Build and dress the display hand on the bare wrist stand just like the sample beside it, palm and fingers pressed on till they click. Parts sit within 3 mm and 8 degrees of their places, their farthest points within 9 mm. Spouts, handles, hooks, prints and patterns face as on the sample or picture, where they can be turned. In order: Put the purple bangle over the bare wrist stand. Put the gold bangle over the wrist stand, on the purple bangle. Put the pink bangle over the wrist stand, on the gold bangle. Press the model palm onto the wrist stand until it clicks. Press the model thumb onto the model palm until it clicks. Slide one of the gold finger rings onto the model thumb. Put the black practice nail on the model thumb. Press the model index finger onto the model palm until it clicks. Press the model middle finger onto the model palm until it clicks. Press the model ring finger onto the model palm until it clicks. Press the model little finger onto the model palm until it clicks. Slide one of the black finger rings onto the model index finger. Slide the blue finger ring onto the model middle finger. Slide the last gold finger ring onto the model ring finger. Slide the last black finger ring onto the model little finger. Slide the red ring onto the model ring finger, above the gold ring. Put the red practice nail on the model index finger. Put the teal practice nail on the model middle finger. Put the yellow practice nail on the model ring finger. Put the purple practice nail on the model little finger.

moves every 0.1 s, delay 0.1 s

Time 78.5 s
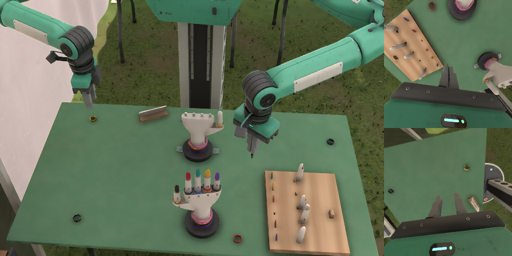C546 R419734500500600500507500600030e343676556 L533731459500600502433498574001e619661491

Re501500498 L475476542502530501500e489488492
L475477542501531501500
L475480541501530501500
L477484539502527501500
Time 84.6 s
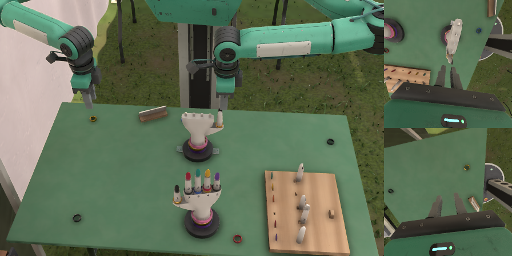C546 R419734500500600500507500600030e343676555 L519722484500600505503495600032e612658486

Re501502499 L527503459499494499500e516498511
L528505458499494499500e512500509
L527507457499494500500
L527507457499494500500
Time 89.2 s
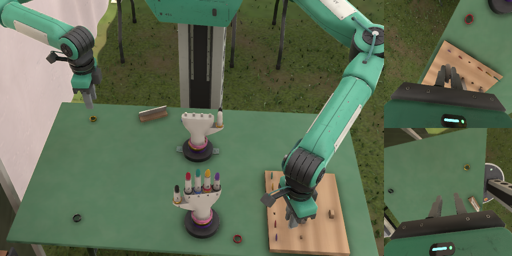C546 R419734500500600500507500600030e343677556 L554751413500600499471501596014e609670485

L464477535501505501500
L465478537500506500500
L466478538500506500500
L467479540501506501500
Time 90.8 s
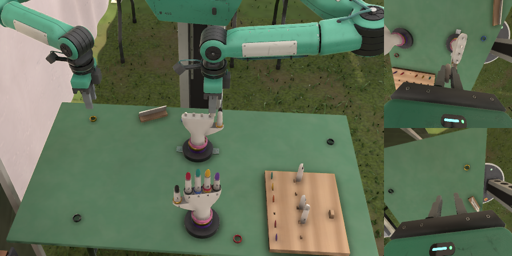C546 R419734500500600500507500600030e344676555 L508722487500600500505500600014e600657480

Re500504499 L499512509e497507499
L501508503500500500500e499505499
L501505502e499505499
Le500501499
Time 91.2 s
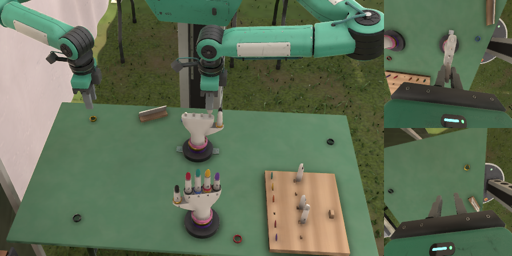C546 R419734500500600500507500600030e344676555 L508726490500600500506500600014e599659479

L501500501
hold
hold
hold
L501501500
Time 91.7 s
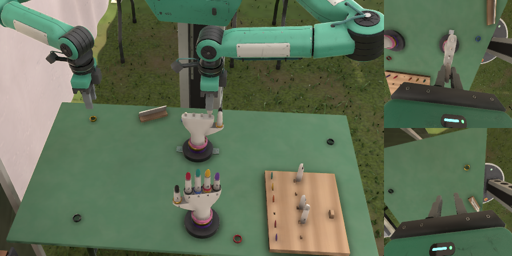C546 R419734500500600500507500600030e344676555 L508727490500600500506500600014e599659479

L502504500
L502505501
L501504501
L500502501
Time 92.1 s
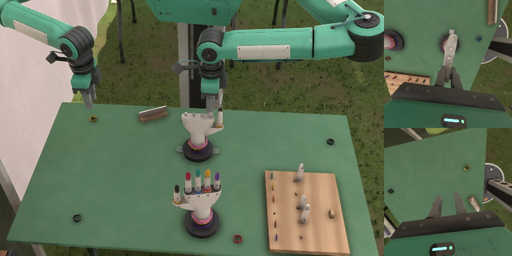C546 R419734500500600500507500600030e344676555 L508728490500600500506500600014e599660480

hold
hold
hold
L501505501
L501512501
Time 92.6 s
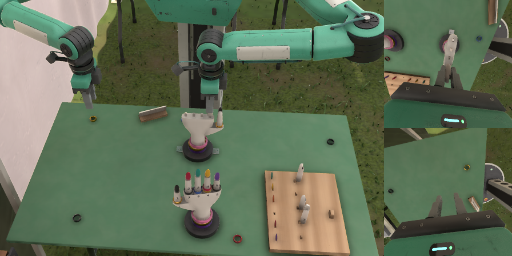C546 R419734500500600500507500600030e344676555 L508729490500600500506500600014e599661479

L501514501
L501515501
L501517501
L501516501
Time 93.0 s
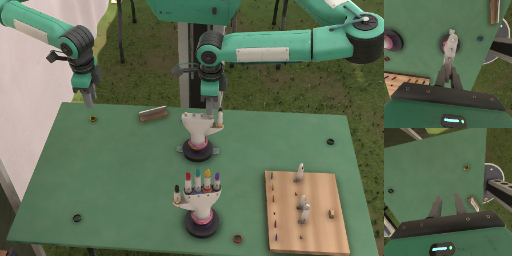C546 R419734501500600500507500600030e344676555 L508731490500600499506501600014e599662479

L501509501
L501502501
L501499501
L501497501
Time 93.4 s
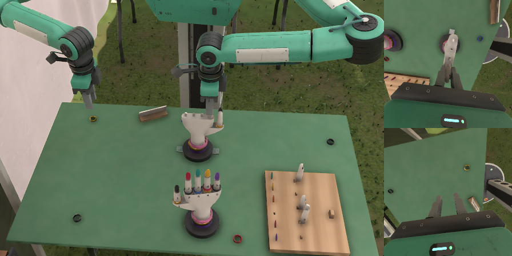C546 R419734500500600500507500600030e344677555 L508731490501600500506500600014e599662479

L501496501
hold
hold
L501496501500500501514
hold
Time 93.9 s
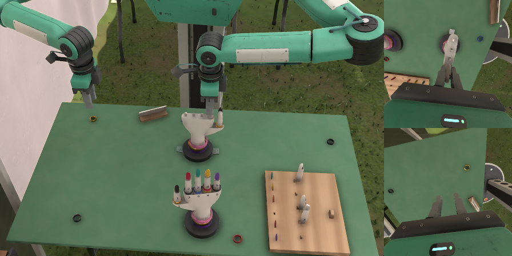C546 R419734500500600500507500600030e343676555 L508731490500600500506500600014e599662479

hold
hold
L500494501
L500484501
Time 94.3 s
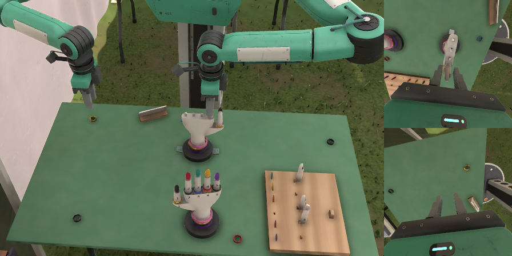C546 R419734500500600500507500600030e344676555 L508730490500600500506500600028e599661480

L500472501
L501464501e500478501
L502466500500498500500
L505474497500494500500
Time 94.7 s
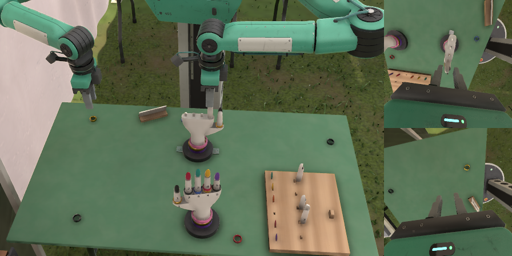C546 R419734500500600500507500600030e344676555 L508717490500600500506500600028e600653480

L511485490500486500500
L518494481500476500500
L524501476500469500504
L526505474500465500500
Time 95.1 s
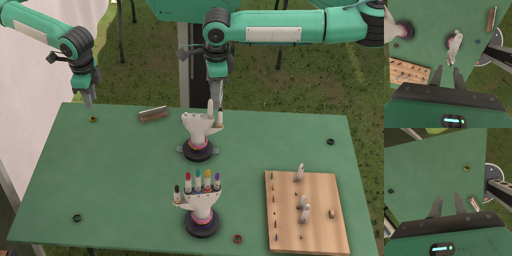C546 R419734500500600500507500600030e344676555 L513712484500600500479500598029e608652484

L527508473500464500500e521502513
L527509472500464500500
L527509472499464500500
L527511472499463499500
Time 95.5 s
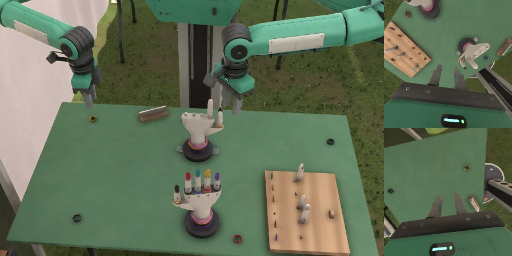C546 R419734500500600500507500600030e344676555 L524715471499600500431499572032e617654490

L527512472500463499500
L527512473500464500500
L526512473499464500500e509505507
L526512472499464500500e507503506
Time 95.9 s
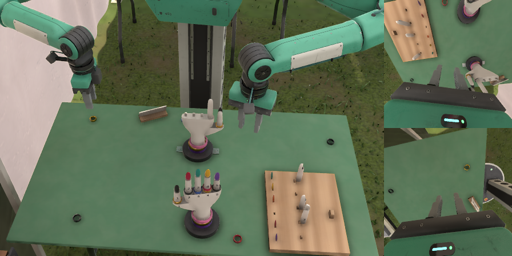C546 R419734500500600500507500600030e344676555 L536721459500600500403500525032e622657494

L526513473499464500500e506504505
L527514473500463499500
L527513472499463500500
L526515473499464500500
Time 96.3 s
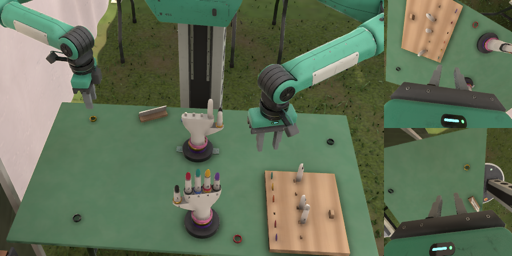C546 R419734500500600500507500600030e343677555 L547727446500600500405500469032e625659496

L526515473499464500500
L526516473500464499500
L526517473500464499500e495506496
L526518473499464500500e495505496
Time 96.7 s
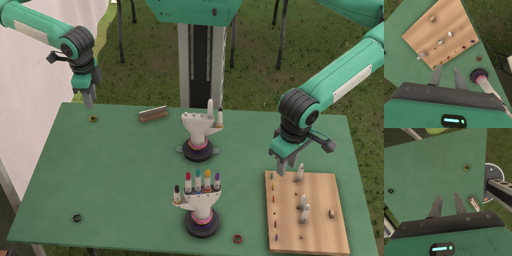C546 R419734500500600500507500600030e344676555 L558734433500600501435500424032e625662496

L524519475499466500500
L521521478499470500500
L515520484499478499500
L509518492499488499500
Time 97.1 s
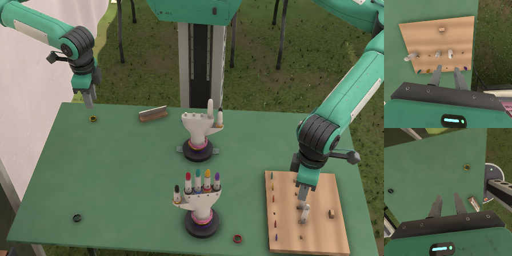C546 R419734500500600500507500600030e344676555 L567743422499600500478500402032e622666494

L503513498
L500506500
L500502501500500500500
hold
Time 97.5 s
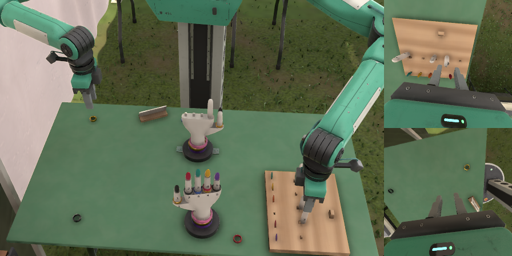C546 R419734500500600500507500600030e344676555 L569748420500600500485500401032e621668493

hold
hold
L503509503499499500500
L505520505
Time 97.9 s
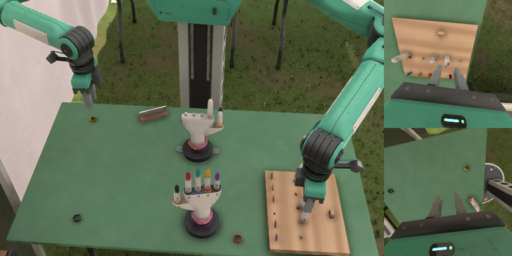C546 R419734500500600500507500600030e344676555 L569750421500600500485500401032e622669494

L504528504500499500500
L501529502
L500525501
L500517501
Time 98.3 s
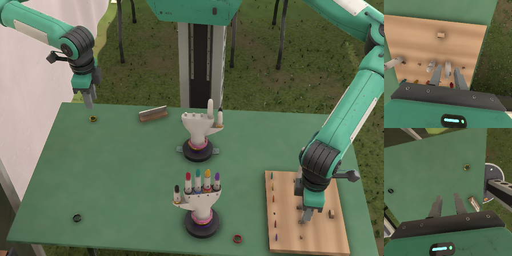C546 R419734500500600500507500600030e344676555 L570762421500600500486500401032e620674493

L500508501
hold
hold
L500498501500500500468
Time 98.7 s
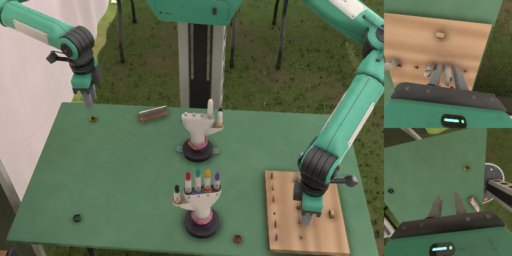C546 R419734500500600500507500600030e344676555 L570765421500600500486500401032e619675493

hold
L500499501
hold
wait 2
L500490501
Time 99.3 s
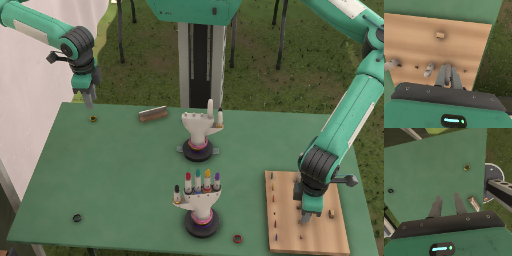C546 R419734500500600500507500600030e344676555 L570765421500600500486500401014e619675493

L499479502500501500500
L495467505500506500500e505484501
L490460511500513500500e506480501
L482457518500523500500
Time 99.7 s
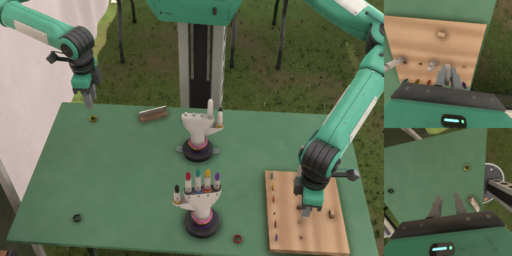C546 R419734500500600500507500600030e344677555 L569755423500600500480500402014e623669494

L475459524501531500500
L472463527501534500500
L471468528501536501500
L470472529501537501500
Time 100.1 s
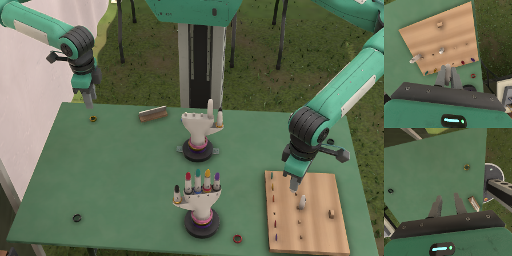C546 R419734500500600500507500600030e343677555 L558738433500600499438500422014e625662496

L471475529500537500500
L471477529500536500500e496490495
L471478529501536500500e493490494
L470479529501537500500e492491493
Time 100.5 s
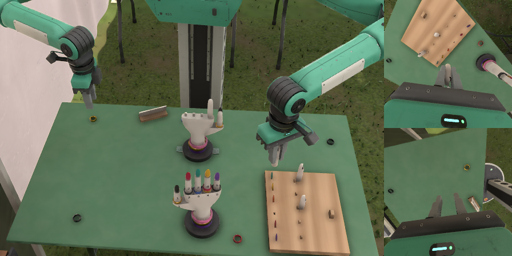C546 R419734500500600500507500600030e344676555 L546727446500600499406500466014e624658495

L470480529500537500500e490491492
L471481529501536500500
L471482529501536500500
L471483529500536501500
